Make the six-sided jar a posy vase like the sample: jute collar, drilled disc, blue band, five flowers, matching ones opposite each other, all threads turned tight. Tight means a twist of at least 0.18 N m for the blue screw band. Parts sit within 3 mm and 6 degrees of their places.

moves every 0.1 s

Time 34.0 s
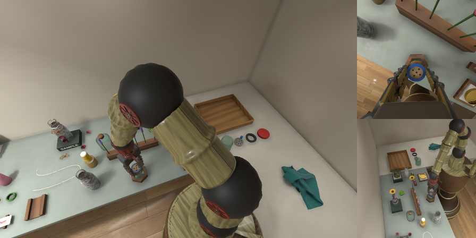C552 R448710328500600500569500572052e493551296

R502500499500554500500
R502500499500554500500
R502500499500555500500
R502500499500555500500
R502500499500551500510
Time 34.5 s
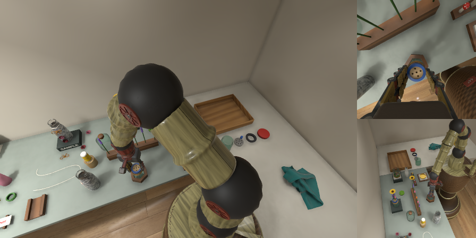C552 R448710328500600500599500484052e493551296

R502500499500533500500
hold
R502500500500503500500
hold
hold
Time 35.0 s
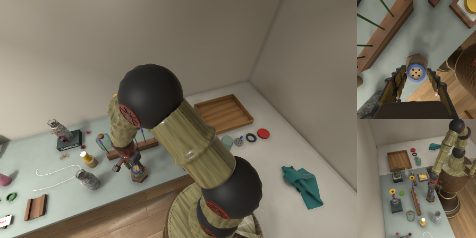C552 R448710328500600500590500456063e493551296

hold
hold
R501498499500478500500
R501498500500457500500
R502498500500447500500
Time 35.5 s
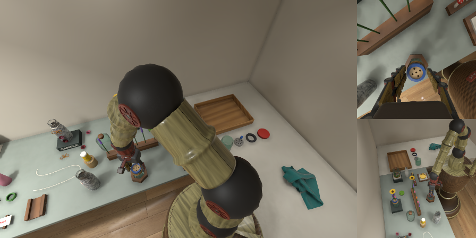C552 R448710328500600500600500493063e493551296

R502498500500447500500
R502499500500446500500
R501499501500446500500
R501499501500446500500
R501498500500446500500
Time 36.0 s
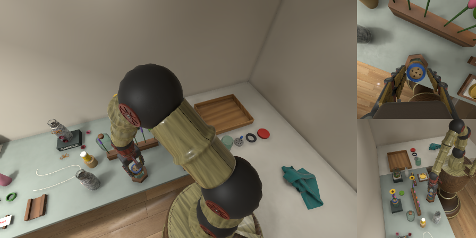C552 R448710328500600500562500578063e493551296

R501498500500446500500
R501498500500446500500
R501498500500447501500
R501498500500447501500
R501498500500446500500
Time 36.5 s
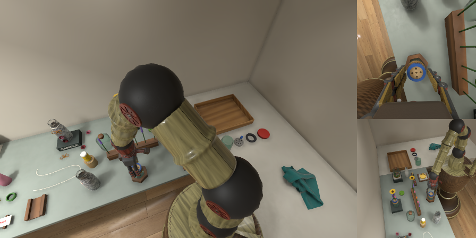C552 R448710328500600500472500596063e493551296

R501499500501446500500
R500499500501446500500
R501498499500446500500
R501498499500446500500
R501499500500447500500
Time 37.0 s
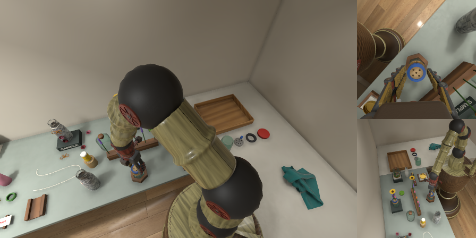C552 R448710328500600500405500531063e493551296

R501499500500447500500
R501498499500446500500
R501498499500446501500
R501498499500450501485
R502498500500468500500
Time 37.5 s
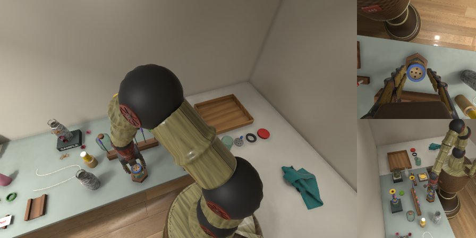C552 R447710328500600500417500444063e493551296

R502498500500487500500
R501499500
hold
hold
hold
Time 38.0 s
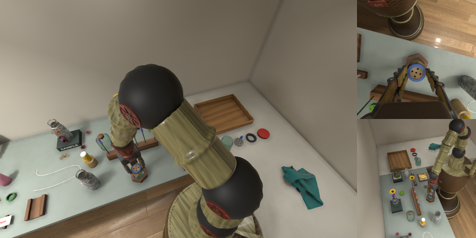C552 R447710328500600500420500440053e493551296

hold
R501498500500504500492
R501498500500521500500
R501499500500541500500
R501499500500552500500
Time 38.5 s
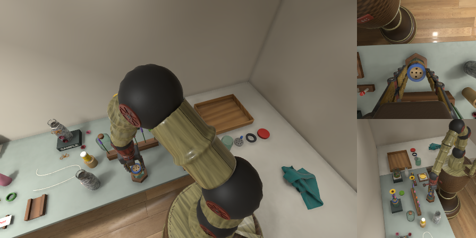C552 R447710328500600500403500474053e493551296

R501499500500554500500
R502499500500553500500
R502499500500553500500
R502499500500554500500
R502499500500554500500
